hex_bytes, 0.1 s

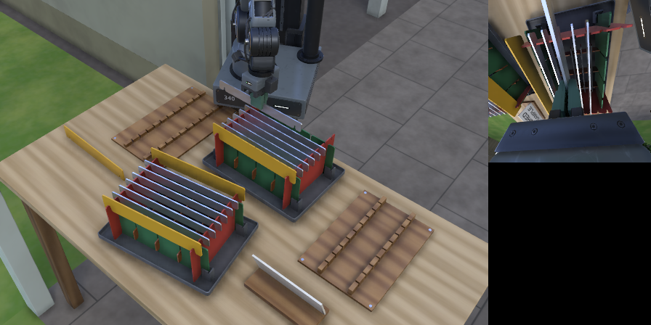R 43 922 1145, -4 100 -3, 65 5 76, 2. Base. Camera 1952, 0 71 70, 100 0 0

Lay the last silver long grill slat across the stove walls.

7718BF86D7E2800800FFF800800800
